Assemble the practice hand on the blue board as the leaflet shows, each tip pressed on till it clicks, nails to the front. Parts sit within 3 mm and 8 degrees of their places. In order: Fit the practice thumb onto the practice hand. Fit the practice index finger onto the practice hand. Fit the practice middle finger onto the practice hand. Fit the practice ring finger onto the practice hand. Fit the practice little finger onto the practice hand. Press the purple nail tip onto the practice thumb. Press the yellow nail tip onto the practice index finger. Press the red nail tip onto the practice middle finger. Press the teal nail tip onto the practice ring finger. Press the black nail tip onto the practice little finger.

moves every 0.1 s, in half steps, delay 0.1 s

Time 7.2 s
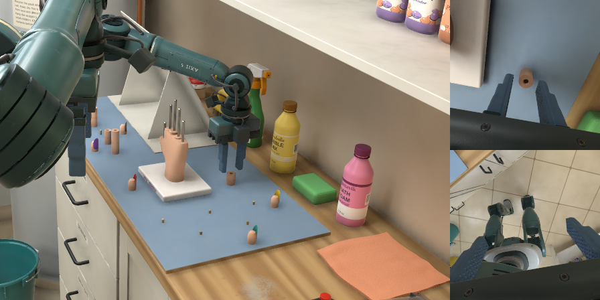C525 R458599453499600499512500401110e459556379 L518671593500600500589500546033e445599599

L502518500
hold
hold
L498498500
L496478501
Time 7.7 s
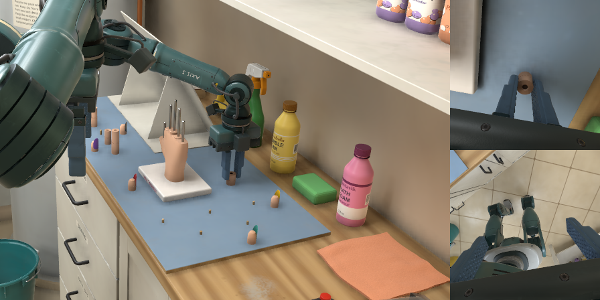C525 R458599453499600499512500401110e459556379 L518675593500600500589500546020e446601599

L492452508500498500500
Re500500502 L467434526500496500500e462464530
L441428545500494500500
L424426551498494500500
L417426549
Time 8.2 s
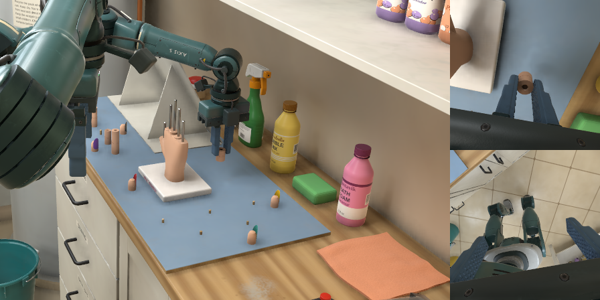C525 R458599453499600499512500401110e459556379 L509660600501600501587499548020e437594605

L413426539
L411424525500502502500
L412422509500504502500
L416424493499506502500
L434446483
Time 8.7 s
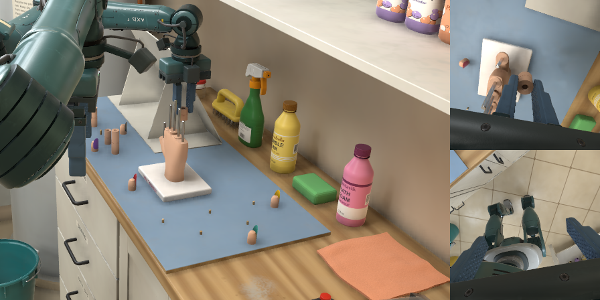C525 R458599453499600499512500401110e459556379 L485640606501600501588499547020e412591614

L458474479
L478490485
hold
hold
hold
L502520500
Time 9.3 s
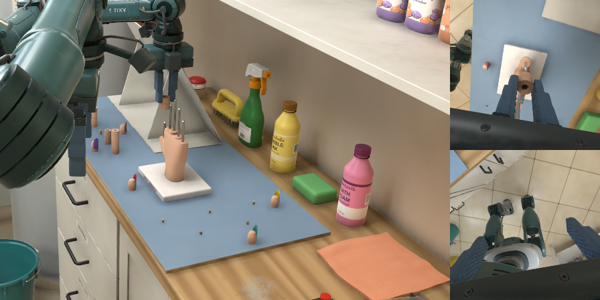C525 R458599453499600499512500401110e459556379 L477634603500600500589500546020e404592615

L502538501
L502540501
L500532500
L500524500
L500522500
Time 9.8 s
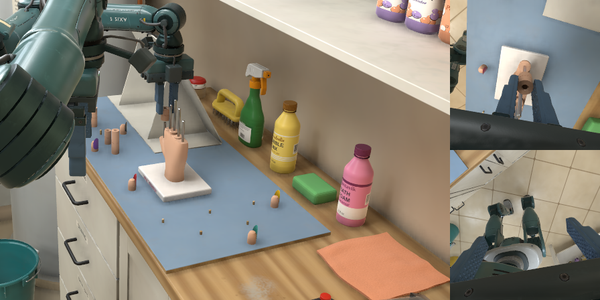C525 R458599453499600499512500401110e459556379 L477642603500600500589500546020e403593616

L500534500
L500544500
L498540500
L498528500
L500516500
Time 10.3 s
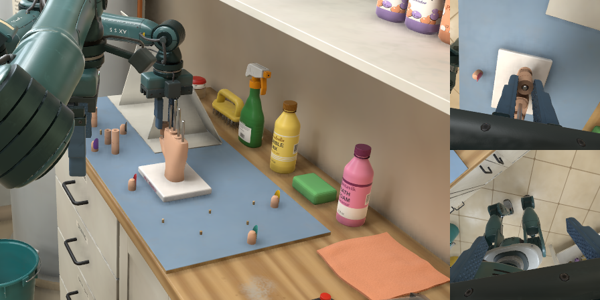C525 R458599453499600499512500401110e459556379 L477651603500600500589500546020e403595616

hold
hold
hold
L500500500
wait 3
L500500500500500500511
hold
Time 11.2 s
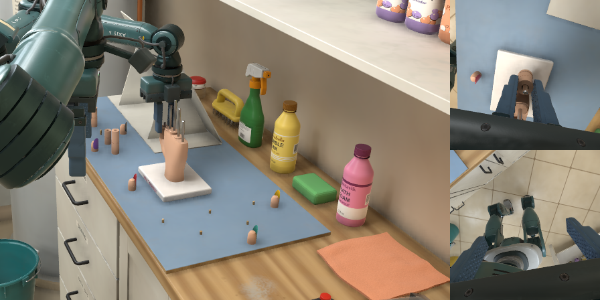C525 R458599453499600499512500401110e459556379 L477653603500600500589500546020e403595616

hold
hold
L500492502500500500508
L497470505
L486450518
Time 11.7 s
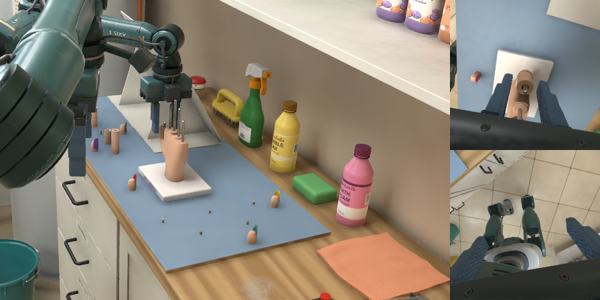C525 R458599453499600499512500401110e459556379 L477652603500600500589500546039e403595616

L461444544
L440460568
L427492581
L423518589
L422528593
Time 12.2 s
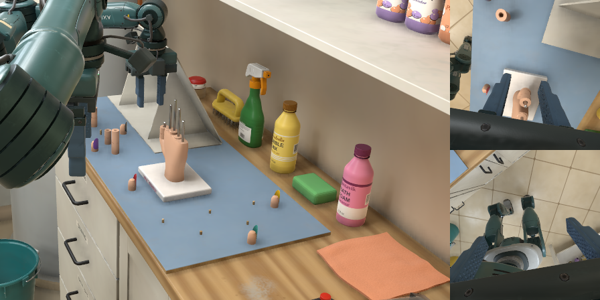C525 R458599453499600499512500401110e459556379 L465642617500600500589500546039e390597616

L425526592
L424522594e452518487
L426520594
L426522596
L426524596
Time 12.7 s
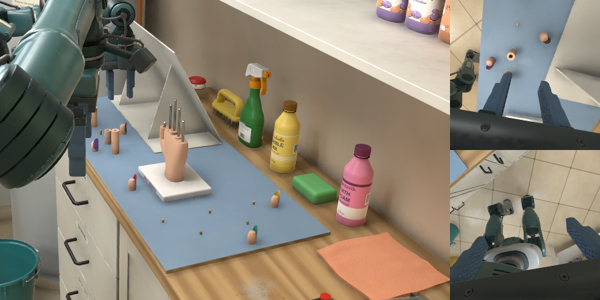C525 R458599453499600500512500401110e459556379 L444649642501600499589500546039e375601613

L426526596502500501500
L430528593
L430532593e513504503
L438534583
L455536560
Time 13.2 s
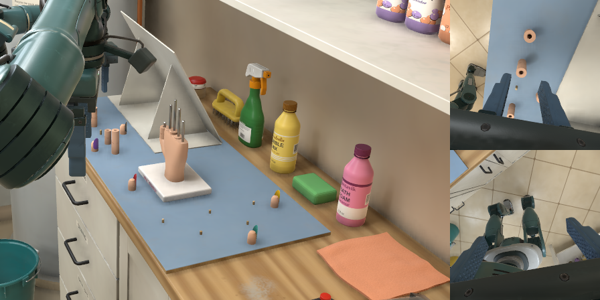C525 R458599453499600500512500401110e459556379 L424656668500600499589500546039e374601612

L474530537
L492516516
hold
hold
hold
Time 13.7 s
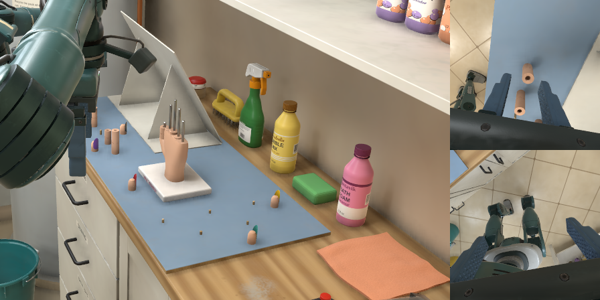C525 R458599453499600499512500401110e459556379 L417663677500600500589500546039e378600613

hold
L506524501
L511546502500500500491
L508548500
L500538500500500500462
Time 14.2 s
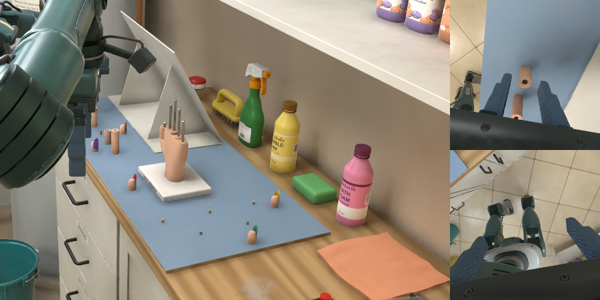C525 R458599453499600499512500401110e459556379 L419669677500600500589500546033e380600614

L500522500
hold
hold
L500498500
L500478500
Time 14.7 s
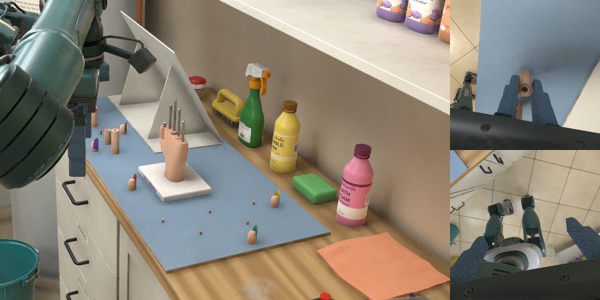C525 R458599453499600499512500401110e459556379 L419673677500600500589500546018e382600614

L502450493
L515424468500496500500
L527410442500494500500e451512485
L533414422500494500500
L540422408498494500500
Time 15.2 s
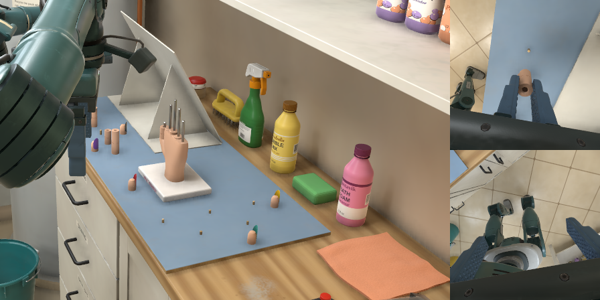C525 R458599453499600499512499401110e459556379 L422655669501600501587499548018e374601612

L540432402
L543438397
L549442394498502499500
L553448397498506499500
L564454400498506500500
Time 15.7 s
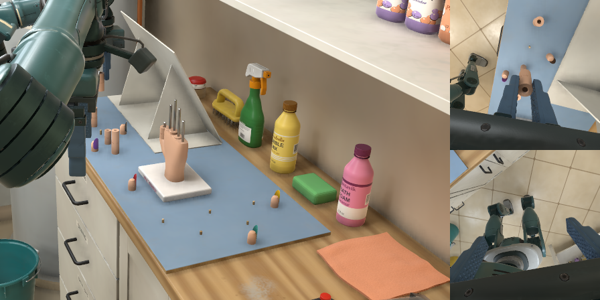C525 R458599453499600499512499401110e459556379 L434637642500600501587499549018e368601610

L574458404
L583460408498502500500
L587462415
L591462418498502500500
L592464422
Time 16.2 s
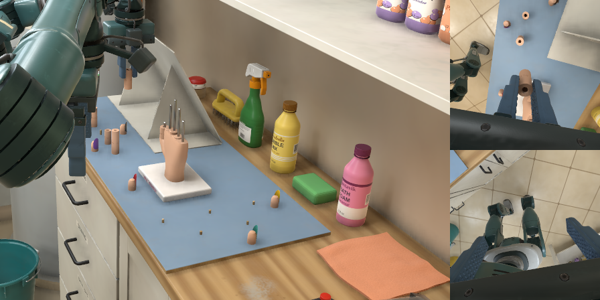C525 R458599453499600499512499401110e459556379 L455626617500600501588500547018e383597614

L592466422
L589470425
L573478437e578472490
L553488456e555482491
L528494479e525490494
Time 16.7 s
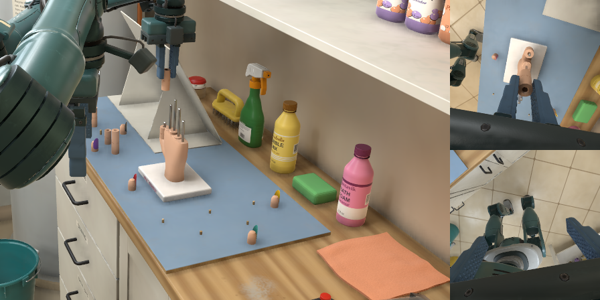C525 R458599453499600499512499401110e459556379 L478618599499600501589501546018e409590615

L509502494e506498499
hold
hold
L498520499
L497538497
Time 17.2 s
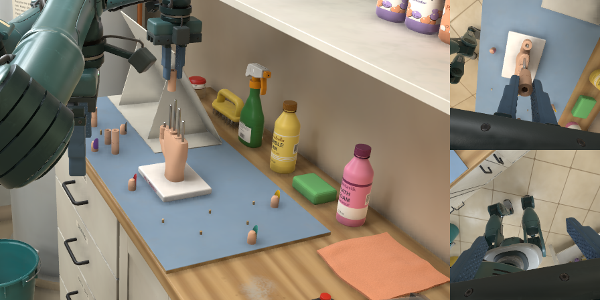C525 R458599453499600499512500401110e459556379 L480618597500600500589500546018e412589614

L500538498
L500530500
L500522500500500498500
L500522500
L500530500
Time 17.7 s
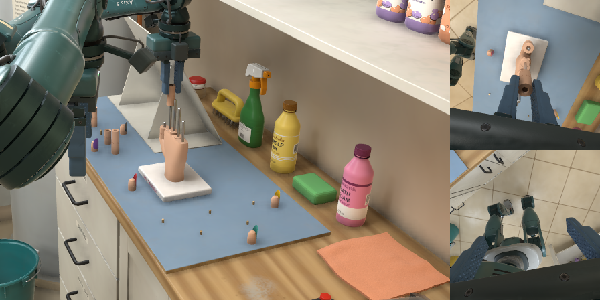C525 R458599453499600499512500401110e459556379 L480627596500600500589500546018e410592615

L498542500
L498550500
L498552500
L498542500
L498528500
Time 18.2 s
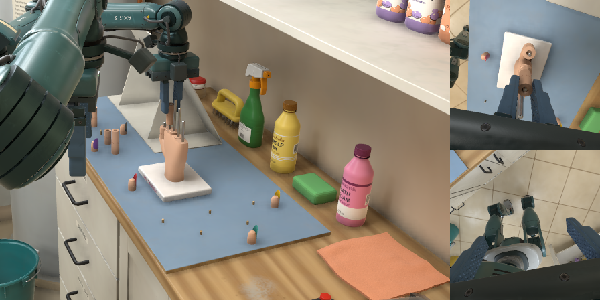C525 R458599453499600499512500401110e459556379 L480639596500600500589500546018e408594615

L498512500
L498504500
hold
hold
L500500500500500500500
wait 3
L500500500500500500511
hold
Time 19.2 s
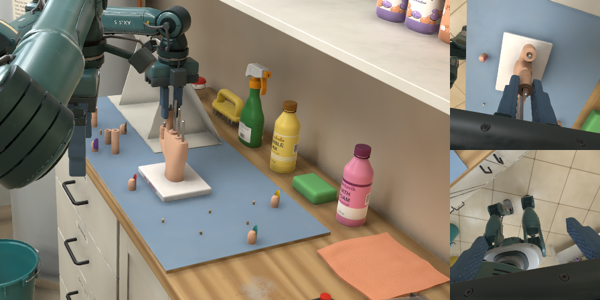C525 R458599453499600499512500401110e459556379 L480641596501600500589499546018e408595615

hold
hold
L499492502500500500511
L497470503500500502500
L486454512500498502500
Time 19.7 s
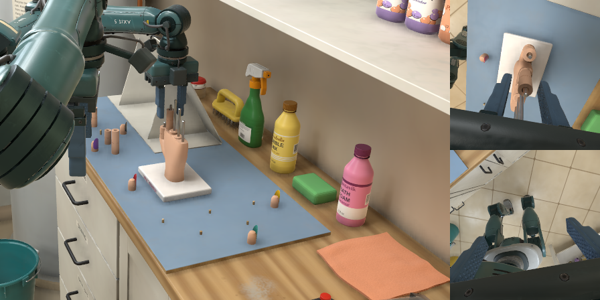C525 R458599453499600499512500401110e459556379 L480639597500600500589500547040e408595615

L459456535500496500500
L431476556500494500500
L415506564
L411534567
L415552566
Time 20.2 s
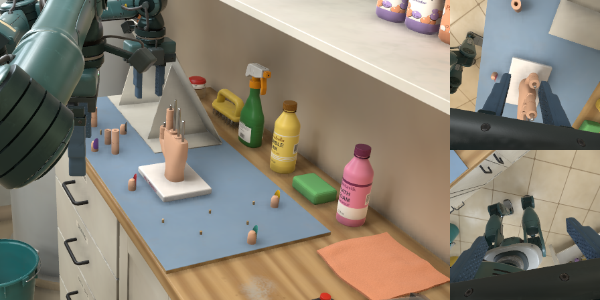C525 R458599453499600499512500401110e459556379 L464634609500600500587500549040e394595616

L420566562500502500500
L432580558500506500500e427510480
L447582546e453506485
L470572528500502502500e475504492
L489552513500502500500
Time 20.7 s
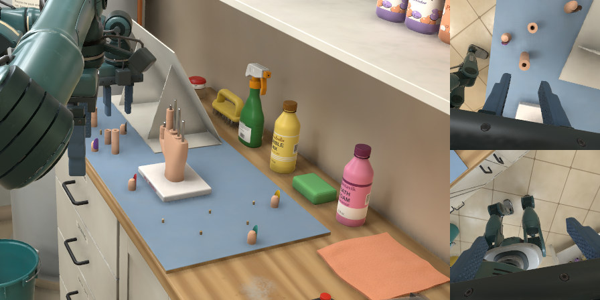C525 R458599453499600499512500401110e459556379 L446654623500600500588500547040e373598612

L497526503
hold
hold
hold
L500522500500500500491
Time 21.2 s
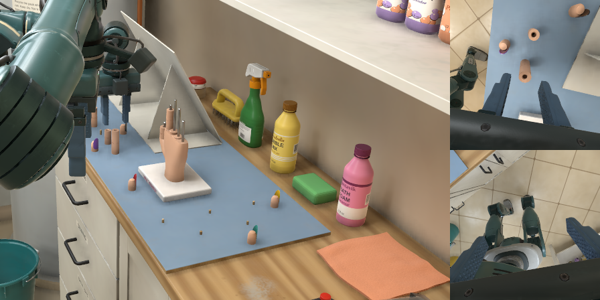C525 R458599453499600499512500401110e459556379 L445659624500600500589500546040e372598611

L500544500
L500548500
L500538500502500500469
L498520500
L500506500500500500500
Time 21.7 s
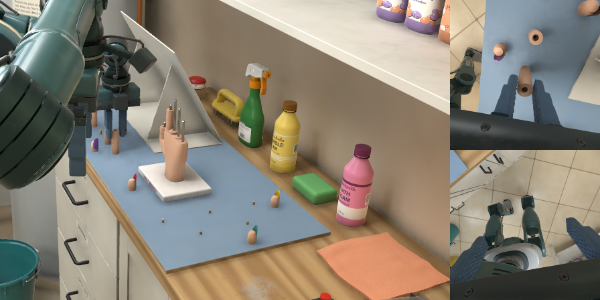C525 R458599453499600499512500401110e459556379 L445669624500600500589500546019e373598612

L500502500
L500498500
L501476498
L508448492
L525422475
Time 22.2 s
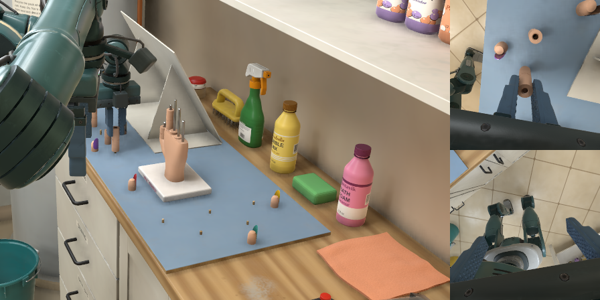C525 R458599453499600499512499401110e459556379 L446665624500600500589500546018e373598612

L542406459
L552400452
L558402451
L563404452
L564406452498498500500
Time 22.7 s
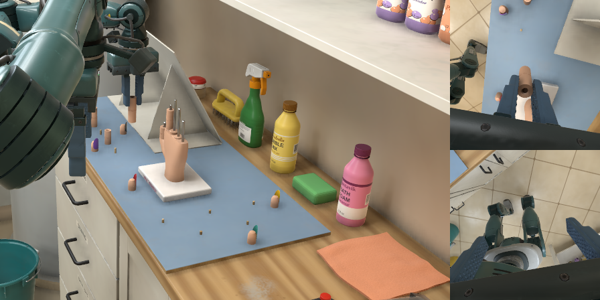C525 R458599453499600499512499401110e459556379 L458639613500600501589500546018e382597614

L566406449
L566408449500498500500e592472498
L565410447e592460490
L563418446
L552446451
